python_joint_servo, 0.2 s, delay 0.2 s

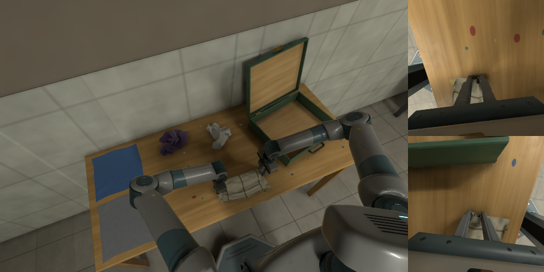R joints 71 41 -111 108 63 -64 -13, 495 -214 14, 1 0 -100, -100 0 -1, 30. L joints 72 22 -111 102 66 -68 -2, 494 65 14, 0 0 -100, 100 0 0, 23. Torso joints 842. Base. Camera 139 231 1168, 52 -16 -84, -36 -93 -4
right.servo_j([1.235, 0.715, -1.933, 1.893, 1.094, -1.120, -0.228])
right.gripper.move(0.030)
left.servo_j([1.249, 0.380, -1.943, 1.784, 1.144, -1.183, -0.028])
left.gripper.move(0.023)
torso.move(0.842)
base.move(0.000, 0.000, 0.000)

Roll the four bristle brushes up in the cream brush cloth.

right.servo_j([1.235, 0.713, -1.932, 1.891, 1.096, -1.120, -0.229])
right.gripper.move(0.024)
left.servo_j([1.249, 0.376, -1.944, 1.785, 1.136, -1.186, -0.020])
left.gripper.move(0.017)
